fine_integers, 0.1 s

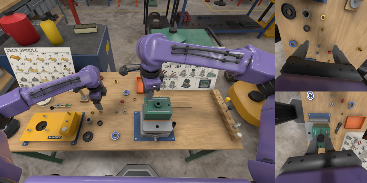R 413 -37 311, 0 0 -100, 97 22 0, 23. L 487 212 131, 0 0 -100, 100 2 0, 80. Base. Camera 124 1 716, 60 1 -80, 1 -100 0
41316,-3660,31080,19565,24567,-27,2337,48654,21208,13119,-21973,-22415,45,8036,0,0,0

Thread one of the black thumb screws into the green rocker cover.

41233,-3654,30167,19591,24564,-24,0,48645,21201,13126,-21972,-22415,26,8036,8,2,0
